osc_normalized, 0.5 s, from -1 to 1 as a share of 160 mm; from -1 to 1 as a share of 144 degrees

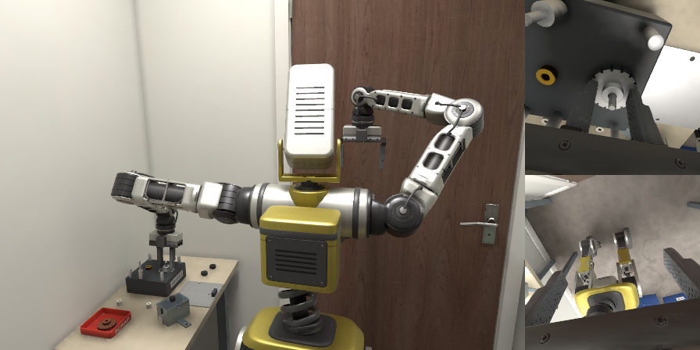R 322 -113 465, 0 0 -100, 0 -100 0, 110. L 232 558 86, -14 -1 -99, 5 -100 0, 34. Base. Camera -868 -159 707, 93 29 -23, 29 -96 -2

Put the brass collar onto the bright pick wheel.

[0.000, 0.000, 0.000, 0.000, 0.000, 0.000, -1.00, 0.020, 0.044, 0.196, 0.001, -0.004, 0.000, 0.39, 0.000, 0.000, 0.000]
